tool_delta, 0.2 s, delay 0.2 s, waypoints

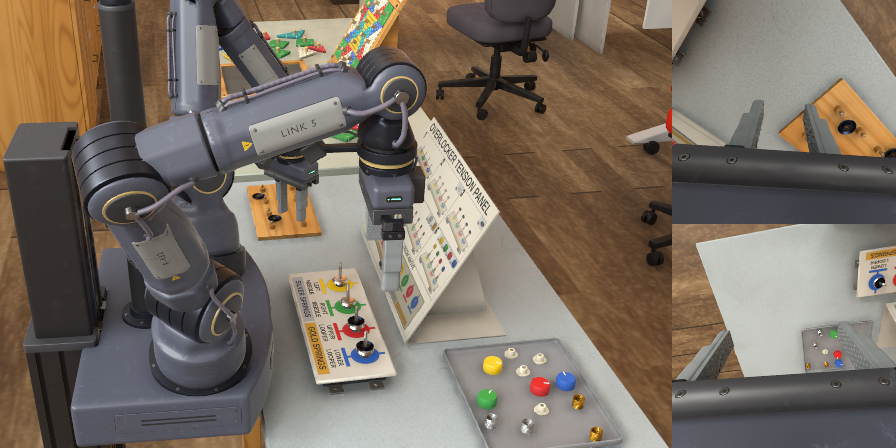R 65 570 945, 0 100 0, -12 0 99, 110. L -79 881 1632, 0 100 0, -76 0 65, 41. Base. Camera 1839, 1 49 87, 100 -1 0

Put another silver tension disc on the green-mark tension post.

R500500500500500500500 L472552506499500486500 B500500500
